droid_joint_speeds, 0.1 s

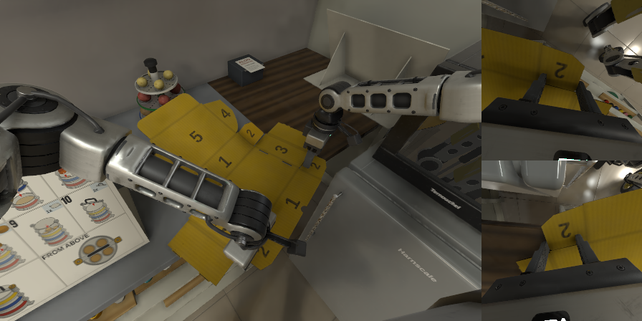R joints 82 44 -112 72 96 -62 -17, 500 -300 17, -3 4 -100, -70 71 5, 52. L joints 82 -2 -120 106 -115 62 -18, 272 -69 13, 8 -9 -99, -70 71 -12, 58. Torso joints 468. Base. Head -10 50. Camera 116 -13 516, 63 -11 -77, -17 -98 0

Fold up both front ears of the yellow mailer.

[0.05, 0.19, -0.07, 0.45, -0.19, 0.10, 0.83, 0.54, 0.17, 0.41, -0.16, 0.18, 0.15, -0.28, -0.81, 0.51, 0.003, 0.000, 0.000, 0.00, 0.00, 0.00]
